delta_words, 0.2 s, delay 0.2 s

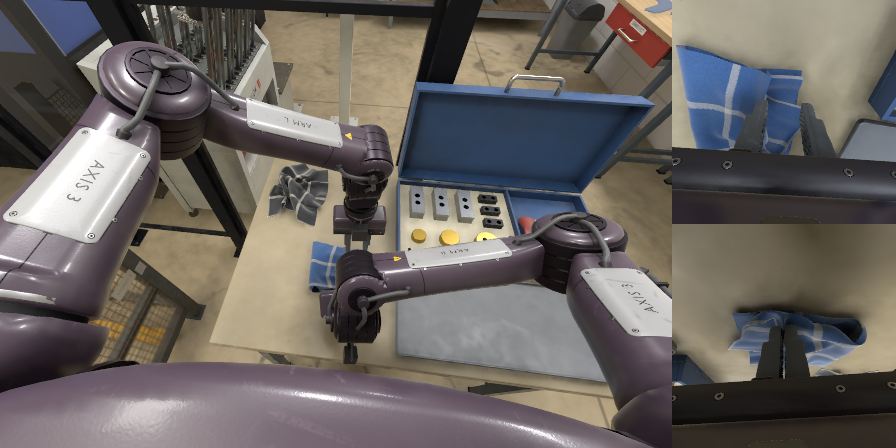R 19 620 238, -5 83 56, -100 0 -9, 2. L 50 589 336, 0 99 -11, 100 0 -2, 31. Base. Head 7 56. Camera 648, 0 83 56, 100 0 0

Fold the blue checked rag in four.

R near 1 tipaway 4 open 2 L right 15 down 7 near 26 tipaway 5 cw 3 open 3 B500500500
